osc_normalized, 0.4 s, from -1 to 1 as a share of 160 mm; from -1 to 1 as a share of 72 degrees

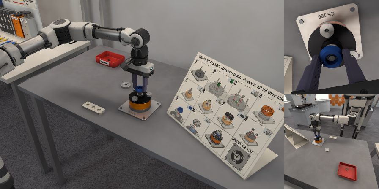R 671 -403 114, 0 0 -100, -1 100 0, 37. Base. Camera -76 -909 693, 69 46 -57, 55 -83 0

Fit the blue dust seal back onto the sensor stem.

[0.005, 0.004, -0.040, 0.000, 0.000, 0.000, 1.00, 0.000, 0.000, 0.000]
